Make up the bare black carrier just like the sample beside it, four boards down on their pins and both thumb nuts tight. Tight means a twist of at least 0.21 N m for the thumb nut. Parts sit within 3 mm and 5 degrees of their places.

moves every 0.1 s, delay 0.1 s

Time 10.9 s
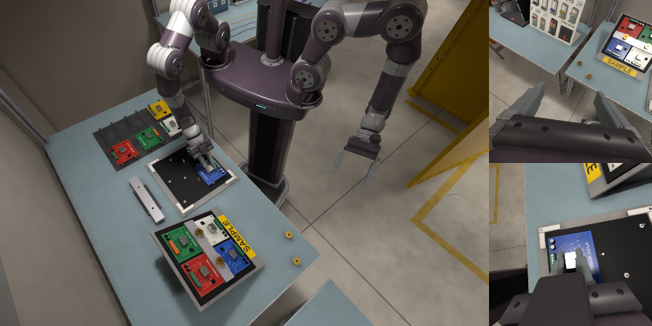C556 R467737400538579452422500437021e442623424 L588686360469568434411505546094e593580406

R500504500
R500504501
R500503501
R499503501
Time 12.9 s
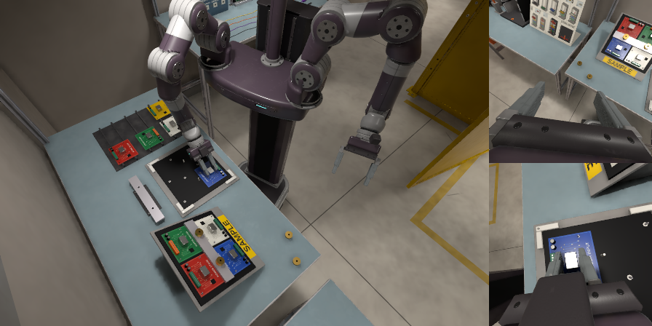C556 R466739399538579452422499437032e442626424 L588686360469568434411505546094e593580406

R475477495500517500500
R461478493500527500500
R454483492501534500500
R453488494501537500500
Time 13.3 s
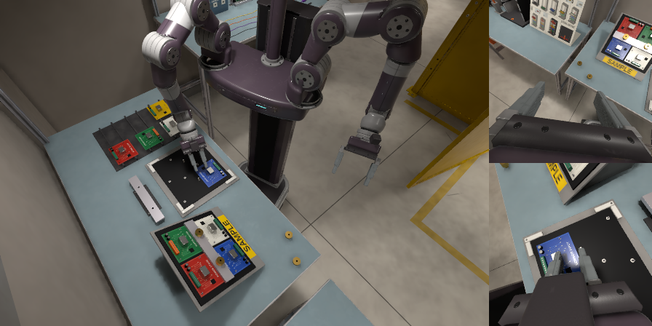C556 R454730397522579443407500463032e440617428 L588686360469568434411504546094e593580406

R455491498501538501500
R458493502501539501500
R460495506500539501500
R464496511500539501500
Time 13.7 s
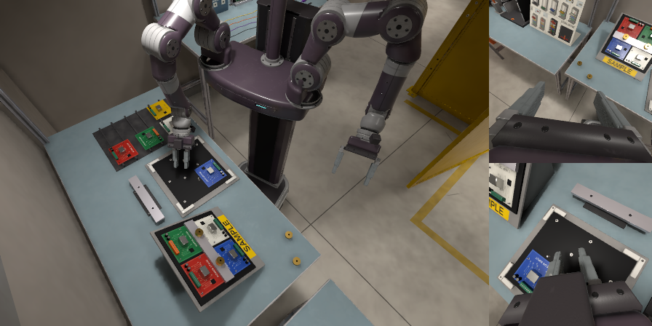C556 R435726397488580440402500520032e440612430 L588686360469568434411505546094e593580406

R467497516501539501500
R470497521501539501500
R473498525501539501500
R477499529501539500500
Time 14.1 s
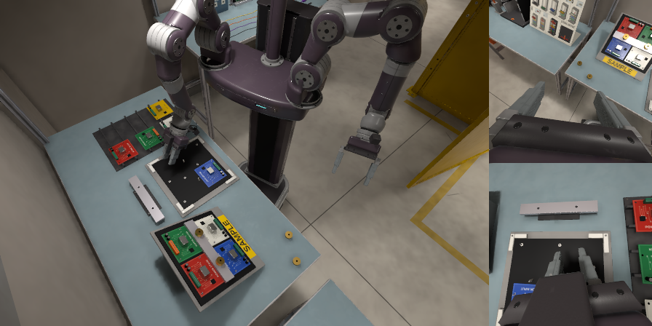C556 R421725404458580457429501570032e445610428 L588686360469568434411505546094e593580406

R481499534501539500500
R485500537501539501500
R489501541500539501500
R493502547500539500500
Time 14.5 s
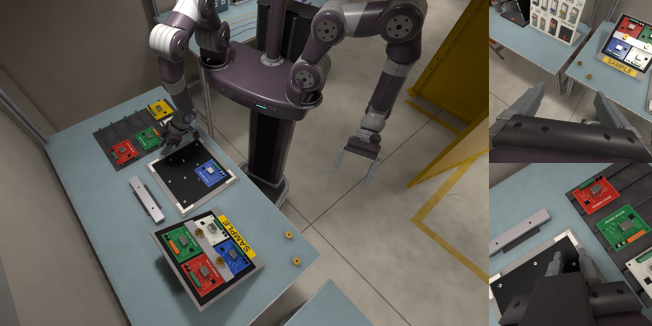C556 R413725421441581491486501599032e447610425 L588686360469568434411505546094e593580406

R496502550501539500500
R499503553501539500500
R504504557500539500500
R507505558500537500500
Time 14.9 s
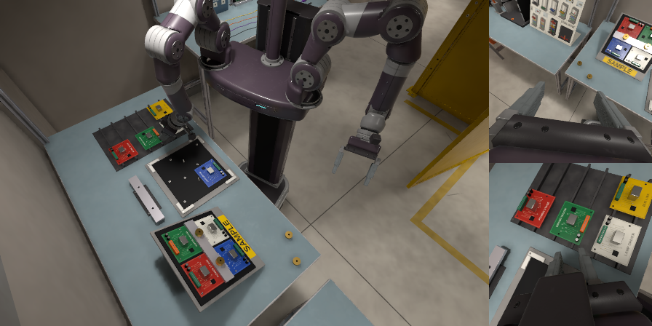C556 R413726441445581520536501593032e444610425 L588686360469568434411504546094e593580406

R509507554501533500500
R509508545501527500500
R507508531500518500500
R504507518500511500500
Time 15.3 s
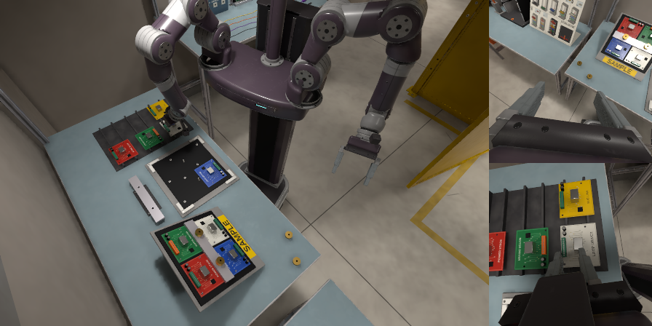C556 R416730462460582542573501568032e435614430 L588686361469568434411504546094e593580406

R502503508
hold
hold
R497503505501500501500
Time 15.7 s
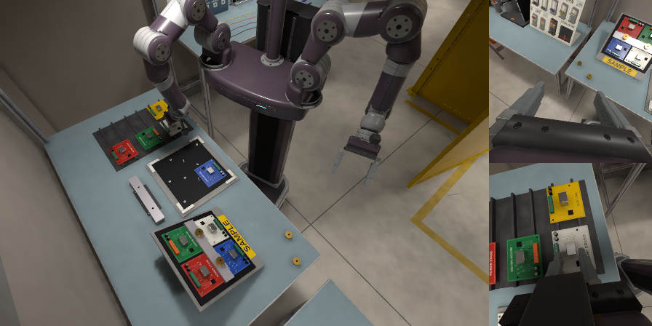C556 R417731465463582544577501563032e433616432 L588686360469568434411505546094e593580406

R493507509502500501500
R491513511
R491517511
R494515508
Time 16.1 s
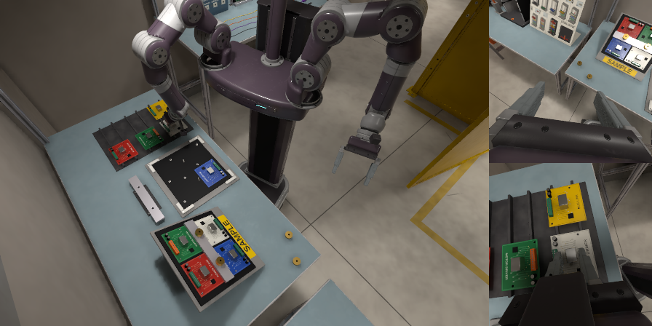C556 R414735469462580546578501563032e430620434 L588686361469568434411504546094e593580406

R497511504
R499505501
R500501500
hold
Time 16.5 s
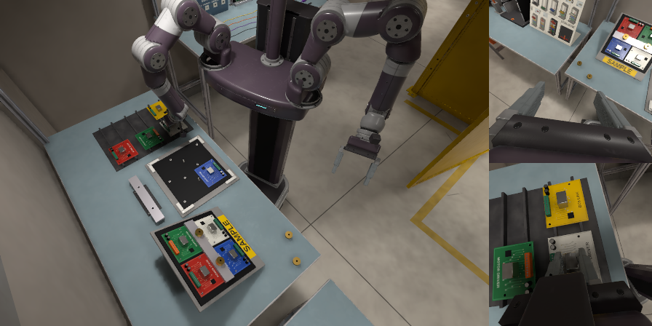C556 R413740470462580546578501563032e427625436 L588686361469568434411505546094e593580406

hold
R500500501500500500480
hold
hold
hold
